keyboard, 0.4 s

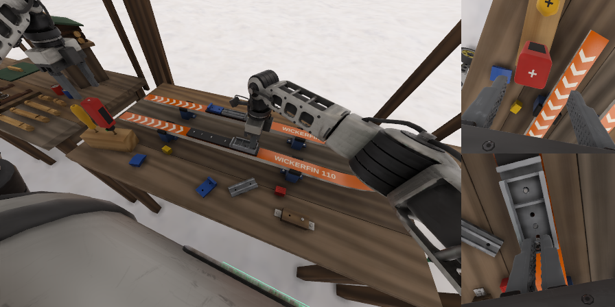R 82 403 371, 0 100 0, 37 0 93, 8. L -466 256 469, 0 100 -1, 12 1 99, 68. Base. Head 23 52. Camera 518, 0 78 62, 100 0 0

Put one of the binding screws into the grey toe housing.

R> f13 x7
